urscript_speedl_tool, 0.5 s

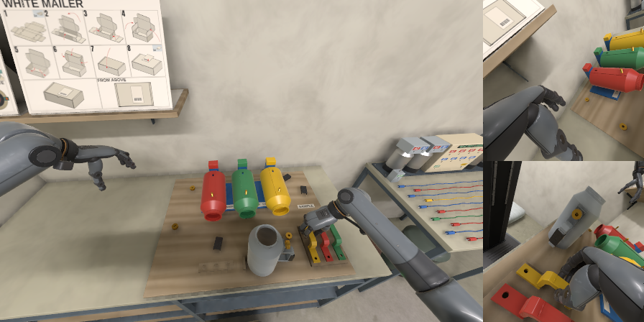R 277 650 300, 0 100 0, -100 0 -8, 17, tips 17 30 123, 25 64 125, 6 64 125, -13 40 60. L -404 386 372, -1 100 0, -35 0 -94, 87, tips 17 5 123, 28 -98 125, 6 -99 125, -17 -99 121. Base. Head -5 41. Camera 723, 0 66 75, 100 0 0

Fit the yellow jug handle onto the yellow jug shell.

speedl(in_tool([-0.020, 0.009, -0.101, 0.00, 0.00, 0.00]), a=5) # right
rq_move(250) # right
set_thumb([0.000, 0.000, 0.000]) # right
set_index([0.000, 0.000, 0.000]) # right
set_middle([0.000, 0.000, 0.000]) # right
set_ring([0.000, 0.004, -0.007]) # right
speedl(in_tool([0.000, 0.000, 0.000, 0.00, 0.00, 0.00]), a=5) # left
rq_move(23) # left
set_thumb([0.000, 0.000, 0.000]) # left
set_index([0.000, 0.000, 0.000]) # left
set_middle([0.000, 0.000, 0.000]) # left
set_ring([0.000, 0.000, 0.000]) # left
set_base([0.000, 0.000, 0.000])
set_head([0.00, 0.00])
